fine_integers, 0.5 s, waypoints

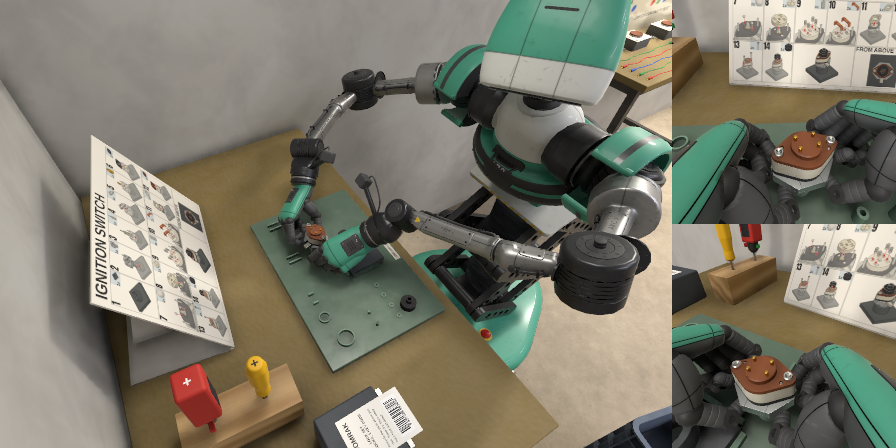R 609 -95 28, -13 61 -78, 97 22 1, 1, tips 18 35 107, 19 58 108, 6 44 74, -10 40 66, -21 39 59. L 602 -65 28, 15 -59 -79, -97 -23 -1, 1, tips 18 -35 107, 19 -58 107, 6 -44 74, -10 -40 66, -21 -39 59. Base. Camera 853 441 745, -33 -58 -74, -87 49 0
60880,-9534,2775,-15925,-20102,-5685,64,1757,3534,10655,1882,5821,10793,629,4374,7427,-960,3986,6628,-2141,3906,5937,60165,-6485,2753,20724,-16518,7174,81,1756,-3508,10658,1872,-5823,10743,615,-4355,7427,-951,-3999,6573,-2086,-3869,5945,0,0,0

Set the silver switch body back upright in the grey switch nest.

60866,-9519,3283,-15921,-20107,-5688,133,1767,3568,10666,1831,5878,10792,606,4379,7426,-967,3998,6667,-2086,3907,5942,60189,-6482,3309,20726,-16514,7175,54,1752,-3550,10586,1856,-5798,10738,612,-4357,7440,-980,-4006,6522,-2060,-3861,5940,-11,0,0
